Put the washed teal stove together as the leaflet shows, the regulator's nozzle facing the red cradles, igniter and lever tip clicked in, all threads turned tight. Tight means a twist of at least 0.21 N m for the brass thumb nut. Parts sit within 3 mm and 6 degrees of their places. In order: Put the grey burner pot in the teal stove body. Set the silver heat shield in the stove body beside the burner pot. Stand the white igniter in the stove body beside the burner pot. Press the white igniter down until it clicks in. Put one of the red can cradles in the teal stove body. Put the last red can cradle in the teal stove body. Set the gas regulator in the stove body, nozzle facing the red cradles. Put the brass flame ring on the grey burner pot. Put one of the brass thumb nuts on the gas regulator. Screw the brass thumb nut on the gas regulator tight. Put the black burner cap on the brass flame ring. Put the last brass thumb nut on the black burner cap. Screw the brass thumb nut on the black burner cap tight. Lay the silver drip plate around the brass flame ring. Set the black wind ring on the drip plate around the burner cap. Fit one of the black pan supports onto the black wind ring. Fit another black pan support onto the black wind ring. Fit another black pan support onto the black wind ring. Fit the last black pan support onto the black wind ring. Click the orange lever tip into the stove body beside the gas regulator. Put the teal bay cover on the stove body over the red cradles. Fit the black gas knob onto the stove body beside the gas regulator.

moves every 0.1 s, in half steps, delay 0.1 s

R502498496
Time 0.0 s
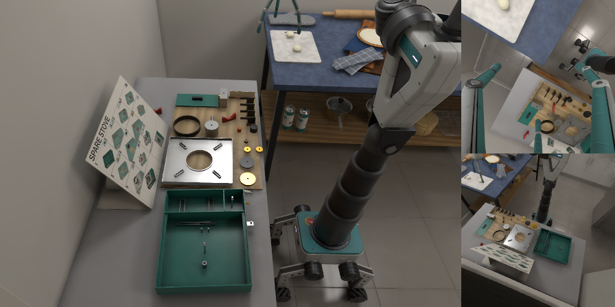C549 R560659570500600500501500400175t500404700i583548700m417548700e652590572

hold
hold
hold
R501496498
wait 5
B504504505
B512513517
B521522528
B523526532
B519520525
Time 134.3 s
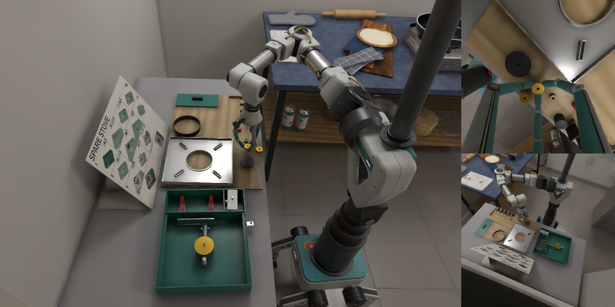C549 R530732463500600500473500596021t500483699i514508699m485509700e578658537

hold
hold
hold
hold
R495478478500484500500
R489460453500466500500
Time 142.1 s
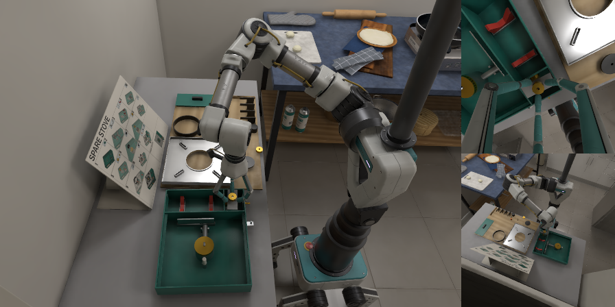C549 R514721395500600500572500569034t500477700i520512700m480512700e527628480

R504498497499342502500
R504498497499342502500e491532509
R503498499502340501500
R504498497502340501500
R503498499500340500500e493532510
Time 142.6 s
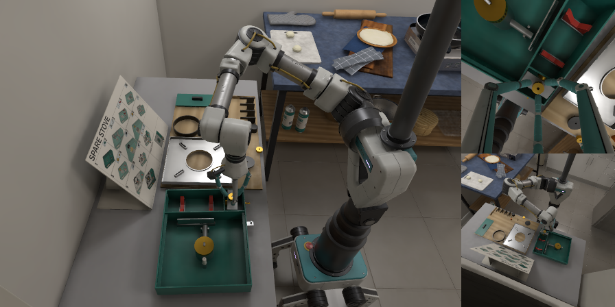C549 R514721394500600500470500596034t500477700i520512700m480512700e525634481

R503498499500340500500
R503498499500340500500
R504498497500340500500e494530508
R502498496500340500500
R501498498500340500500e496524505
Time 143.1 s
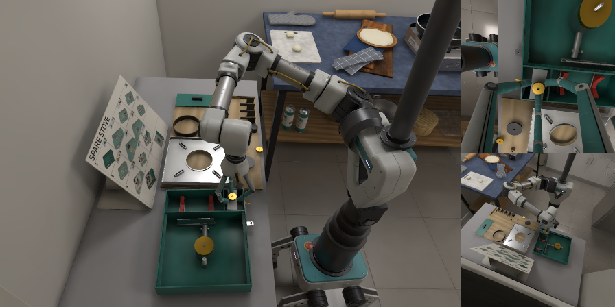C549 R514721394500600500401500516034t500477700i520512700m480512700e524640482

R501500498499340502500t500503500i497499500m503498500
R503498499499340502500t500505500i495497500m505497500e497522505
R503498499500348500500t500505500m505497500
R503498499502392501500t500505500i495497500m505497500
Rt500503499i496498498m504498498
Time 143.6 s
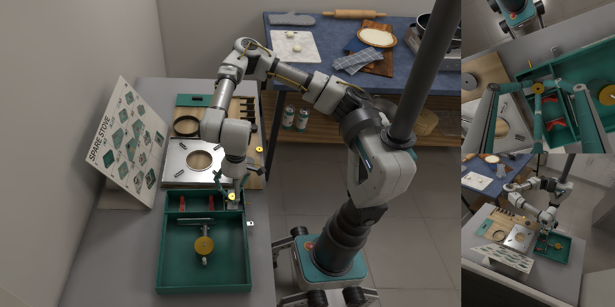C549 R514721394500600499432499426025t500481700i517510700m483509700e523644483

Rt500507497i492495496m510496496
Rt500511496i487492495m515493494
Ri487491495
hold
hold
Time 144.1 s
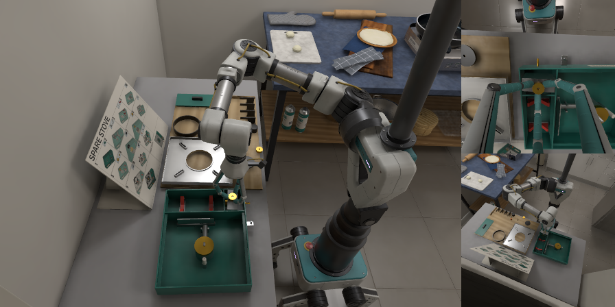C549 R514721395500600500453500411022t500483699i515509699m485508699e523645483

R501498498500550500500
R501498498500598500500e505488504
R501498498500638500500
R504498497500652500500i486495496e507476503
R504498497500658500500
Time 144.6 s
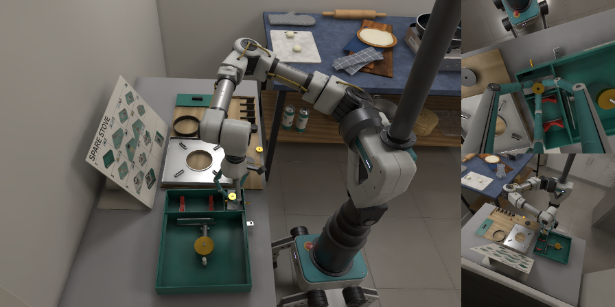C549 R514721395500600500422500437021t500483699i516507699m486509699e523643482

R501498498500660500500i485496496m512491496
R501498498500660500500e507478503
R501498498500660500500
R501498498500658500500
R503498499500658500500i486496496m513491495e509476504
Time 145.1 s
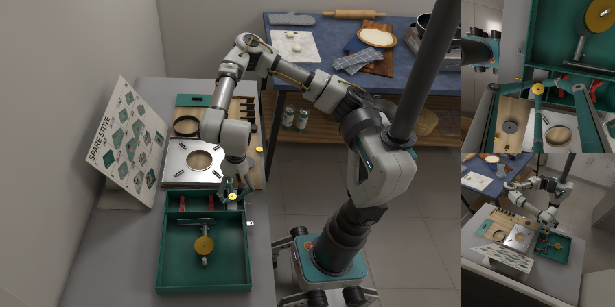C549 R514721394500600500413500550021t500483699i515508699m485509699e524637482

R503498499500660500500
R503498499500660500500
R503498499500660500500
R503498499500660500500e511470496
R503498499500660500500
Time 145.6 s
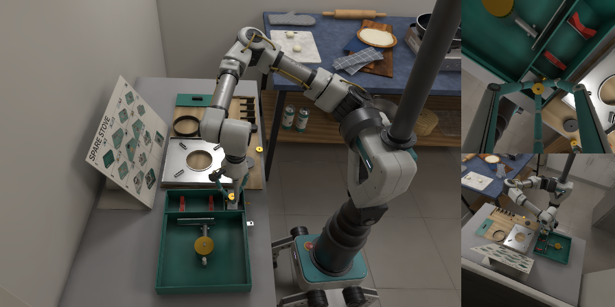C549 R514721394500600499494501600021t500483699i515508699m485509699e526633481

R503498499500660500500i485496495m513490495e512464493
R503498499500658500500
R503498499501658498500e513462491
R504498497501658498500
R504496497500660500500
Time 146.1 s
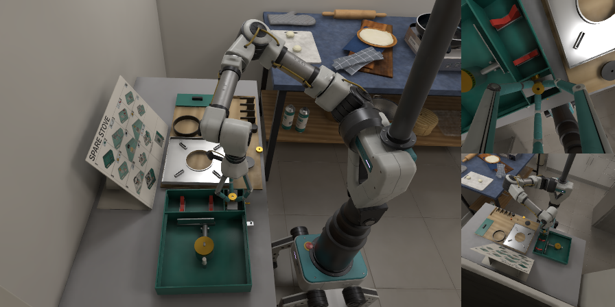C549 R514722395500600500586500550021t500483699i515508699m485508699e528626480

R504498497500660500500
R504498497500660500500e516462490
R504498497500660500500
R502498496500660500500
R502498496500660500500e519456478
